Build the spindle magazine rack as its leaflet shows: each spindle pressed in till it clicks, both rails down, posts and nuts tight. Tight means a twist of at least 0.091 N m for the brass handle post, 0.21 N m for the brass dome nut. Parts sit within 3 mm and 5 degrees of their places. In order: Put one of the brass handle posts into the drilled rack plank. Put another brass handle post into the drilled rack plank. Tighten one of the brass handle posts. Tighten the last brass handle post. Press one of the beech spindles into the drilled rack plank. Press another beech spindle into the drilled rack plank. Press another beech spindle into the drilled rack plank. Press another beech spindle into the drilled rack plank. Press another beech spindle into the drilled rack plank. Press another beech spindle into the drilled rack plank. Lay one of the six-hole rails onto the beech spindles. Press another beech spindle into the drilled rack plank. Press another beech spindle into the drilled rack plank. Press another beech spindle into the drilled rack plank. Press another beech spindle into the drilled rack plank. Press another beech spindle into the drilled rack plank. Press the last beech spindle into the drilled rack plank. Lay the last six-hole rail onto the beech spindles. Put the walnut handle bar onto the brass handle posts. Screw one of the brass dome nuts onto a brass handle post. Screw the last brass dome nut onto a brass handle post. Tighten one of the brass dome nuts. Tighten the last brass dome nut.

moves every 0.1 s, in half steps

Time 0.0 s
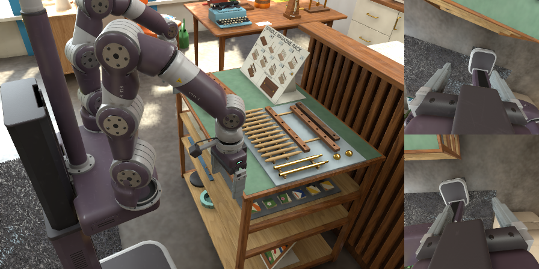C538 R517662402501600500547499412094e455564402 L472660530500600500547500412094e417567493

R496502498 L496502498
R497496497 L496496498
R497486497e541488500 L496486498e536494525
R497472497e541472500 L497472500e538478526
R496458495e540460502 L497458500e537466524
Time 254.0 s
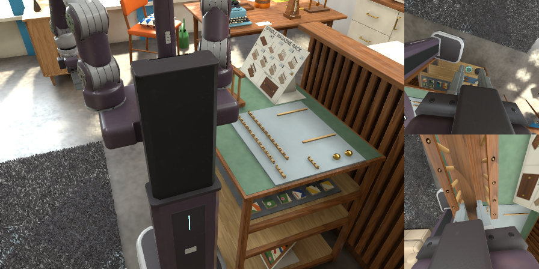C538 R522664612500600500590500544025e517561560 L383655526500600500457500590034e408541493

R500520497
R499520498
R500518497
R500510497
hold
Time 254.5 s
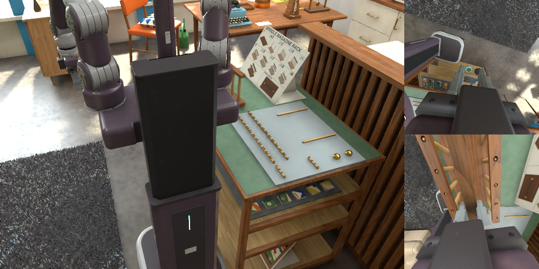C538 R522668612500600501590500544025e517563562 L383655526500600500457500590034e408541493

hold
hold
R500502497
R500498497500500500513
hold
hold
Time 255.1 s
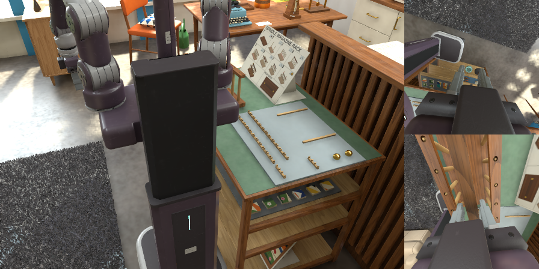C538 R522668612500600500590500544038e517563562 L383655526500600500457500590034e408541493

hold
R500492497
R502468496
R507444489
R524436463500504500500
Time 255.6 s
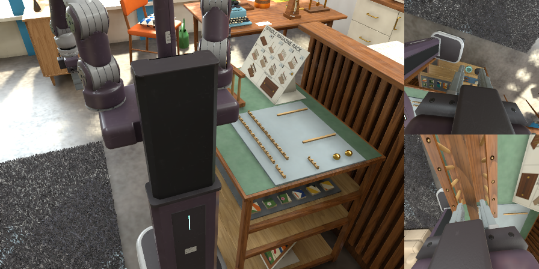C538 R523661611500600501590500544038e517559559 L383655526500600500457500590034e408541493

R542448438500510500500
R557472418500512500500
R565494409497510500500
R568508409497510500500
R570514411497512500500
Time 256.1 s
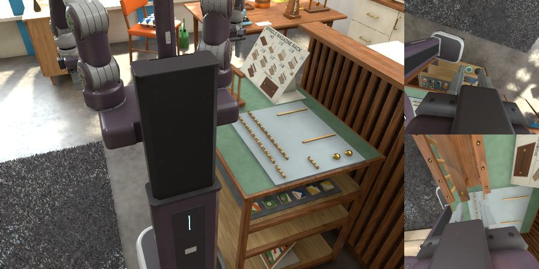C538 R539657590500600501594500535038e524550544 L383655526500600500457500590034e408541493

R571518412499514498500
R573524416499518498500
R577530420499520498500
R580536423499520498500
R580538423499520498500
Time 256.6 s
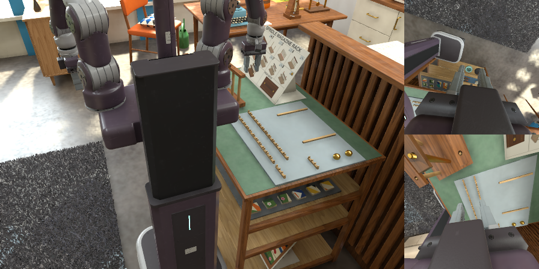C538 R558665569499600501598500520038e534550537 L383655526500600500457500590034e408541493

R579538426499522498500
R578538427499522498500
R579538426499522498500
R581538425497522497500
R578536427497520497500
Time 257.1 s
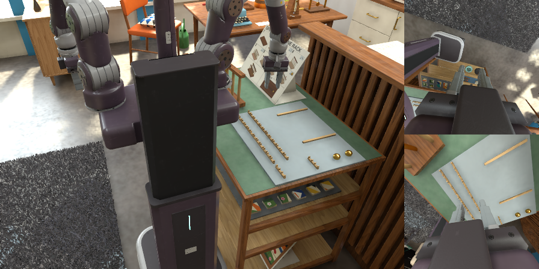C538 R579675551499600501600501501038e549556532 L383655526500600500457500590034e408541493

R579538426499520498500
R579538426499518498500
R579538426499516498500
R576536426497514497500
R578538425497514497500
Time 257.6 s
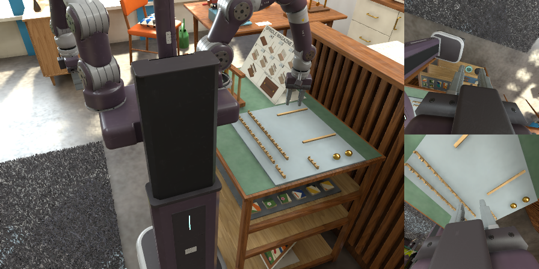C538 R599685532499600501599501486038e565566523 L383655526500600501457500590034e408541493

R579538426499512498500
R578536427499508498500
R579538426499508498500
R578536427
R578536427497504497500
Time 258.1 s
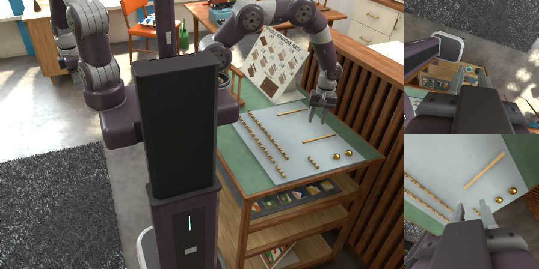C538 R620694514498600501598502479038e578579511 L383655526500600501457500590034e408541493

R579538426
R578540427500502497500
R575544430500504497500
R568552435499506498500
R548560454
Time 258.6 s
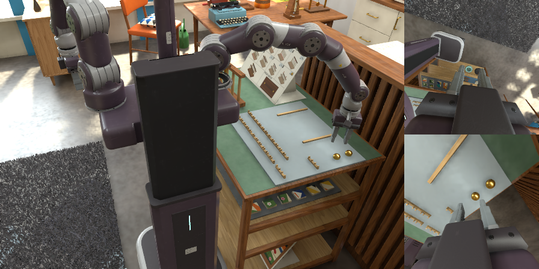C538 R639706496498600500597502476038e588600500 L383655526500600501457500590034e408541493

R525562477499504496500
R509540492499502496500
hold
R498500501
R497500500
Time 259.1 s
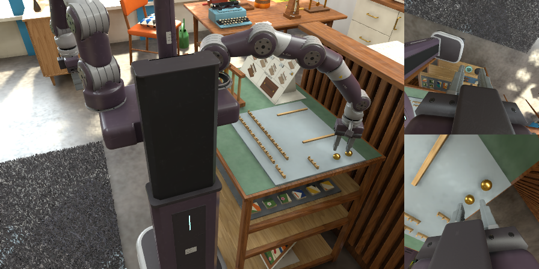C538 R641713495500600500597500475038e589610499 L383655526500600501457500590034e407541493

hold
hold
R497498503
R497498503
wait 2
R492524499
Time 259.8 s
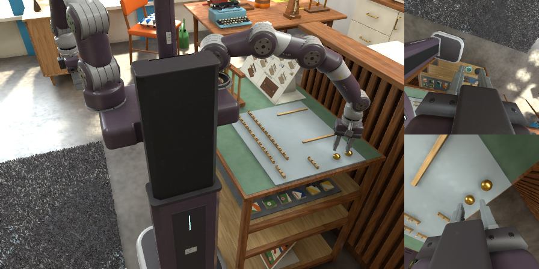C538 R641714495500600500597500475038e589610499 L383655526500600501457500590034e408541493

R486548498
R487550500
R496532501
R498520501
R498514501
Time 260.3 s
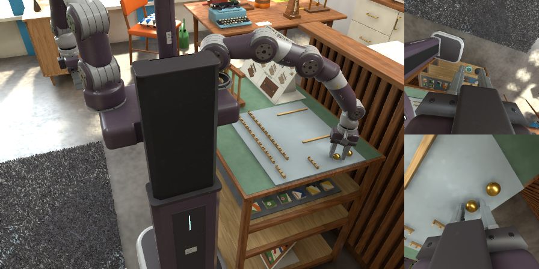C538 R639724495500600500597500475038e589618499 L383655526500600501457500590034e408541493

R497510500
R499506498
hold
hold
hold
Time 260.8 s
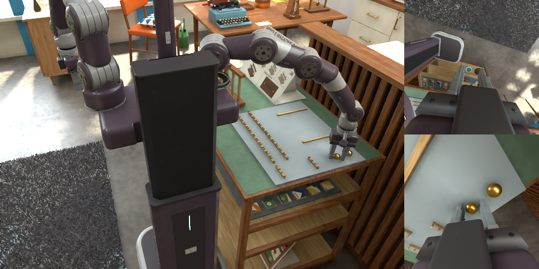C538 R639725495500600500597500475038e589620499 L383655526500600500457500590034e408541493

R497504500500500500462
hold
hold
hold
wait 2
R496474501
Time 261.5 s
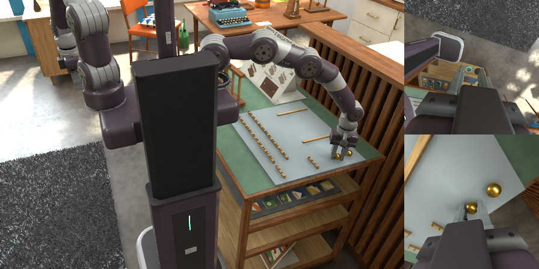C538 R639725495500600500597500475027e589619499 L383655526500600501457500590034e408541493

R491444505
R483416517500496500500
R464408532500494503500
R448416550500490503500
R436432561501486502500
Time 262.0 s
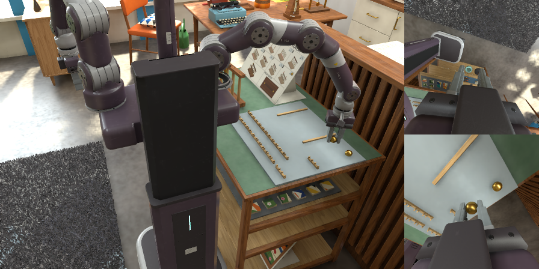C538 R632705502501600500598499480027e586598502 L383655526500600501457500590034e408541493

R429442568501482502500
R425444570500482503500
R424446571500480503500
R425446570501480502500
R425446570501478502500
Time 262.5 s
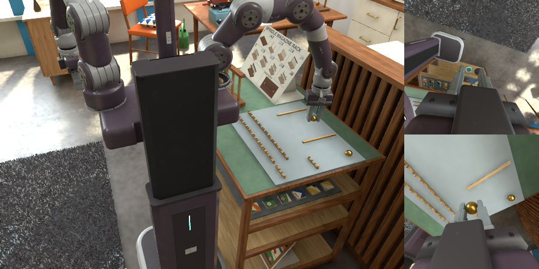C538 R614692520501600500600499497027e576578513 L383655526500600500457500590034e408541493

R425446570500476503500
R425446570500474503500
R425446570501474502500
R427446569501472502500
R429448568501472502500
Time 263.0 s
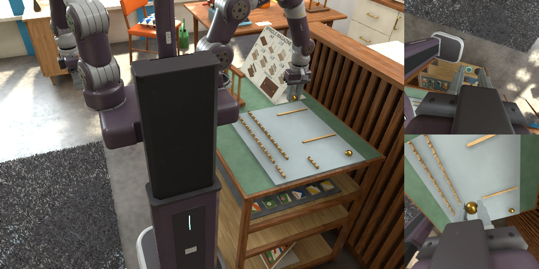C538 R595678538501600499598499521027e562563524 L383655526500600500457500590034e408541493

R427446569500470503500
R425446570501468504500
R425450570503466503500
R425454573501464502500
R422464575501464502500
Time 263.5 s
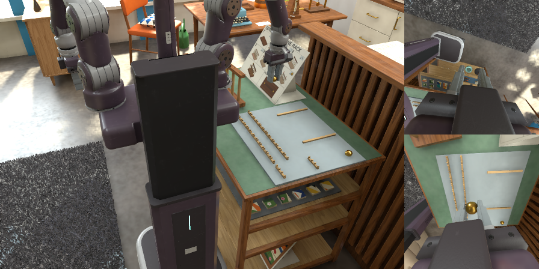C538 R576666557501600499588500548027e546553531 L383655526500600500457500590034e408541493

R422474575501464502500
R422482575501462502500
R420486577501460502500
R419488578503462503500
R419488578501462504500
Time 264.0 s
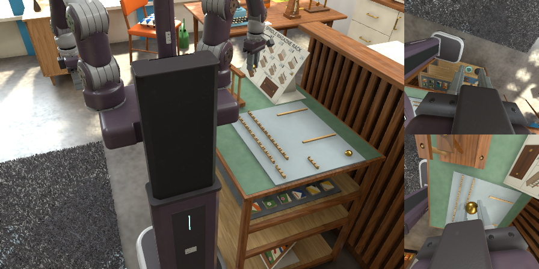C538 R556662577501600499567500574027e534551539 L383655526500600500457500590034e408541493

R420488577501464502500
R418488576501464502500
R418486576501466502500
R420488577501468502500
R419488578501470502500
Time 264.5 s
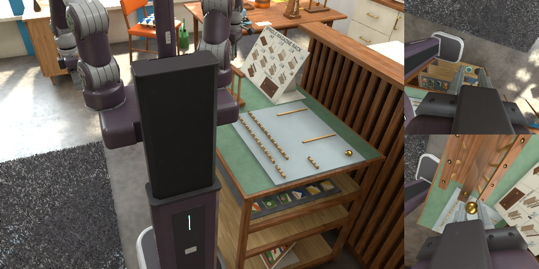C538 R535660597501600498541501591027e524553549 L383655526500600500457500590034e408541493

R420488577503472503500
R420488577503474503500
R424488574501476502500
R432488565501480502500
R444490552501484502500
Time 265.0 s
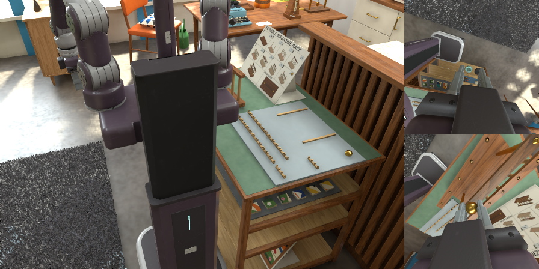C538 R516657616500600498522501598027e515559559 L383655526500600500457500590034e408541493

R465494530
hold
hold
hold
hold
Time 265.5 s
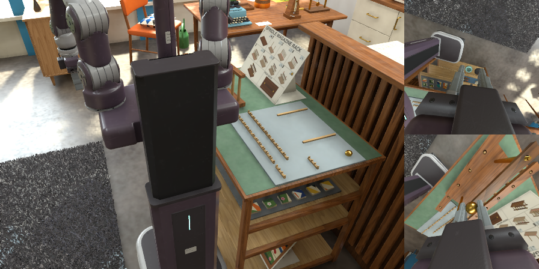C538 R513657619500600499520501598027e513561561 L383655526500600500457500590034e408541493

hold
hold
R502496499
hold
hold
hold
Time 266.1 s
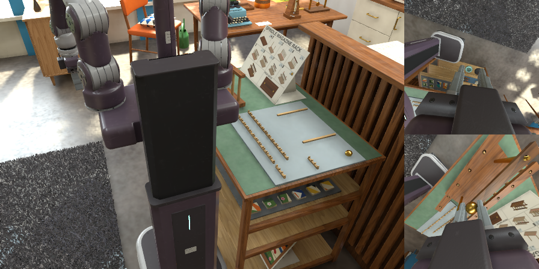C538 R514657619500600499520501598027e513561561 L383655526500600500457500590034e408541493

B503500500
B514500500
R499498498 B528499501
B541499502
B550498502
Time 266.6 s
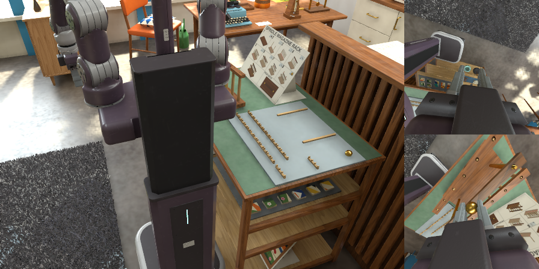C538 R510656627500600500519500598027e509561571 L380655534500600501456499590034e404541503

B553498501
B552498501
B545499501
B535499501
B521500501
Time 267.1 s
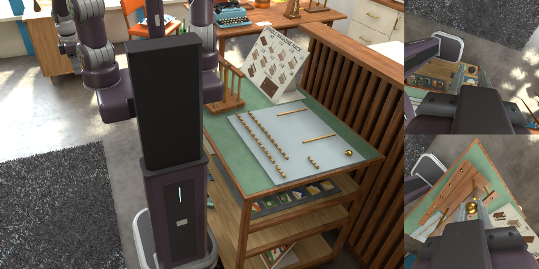C538 R502657653500600499519501598027e502560594 L372655559500600500456500590034e397541525

hold
hold
hold
hold
hold
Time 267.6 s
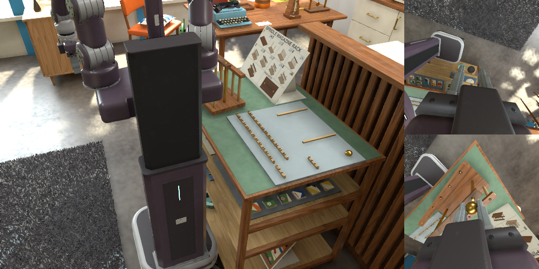C538 R502656653500600499519501598027e501561596 L372655559500600501456499590034e396541527

hold
hold
hold
hold
hold
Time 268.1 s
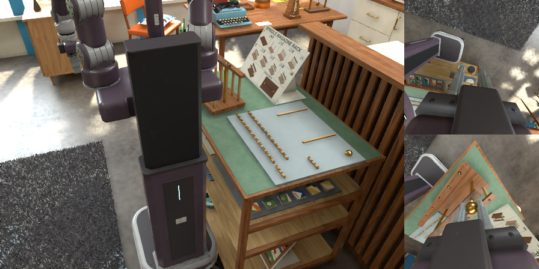C538 R501657654500600499519501598027e501561596 L371655560500600500456500590034e396541527

hold
hold
hold
hold
hold
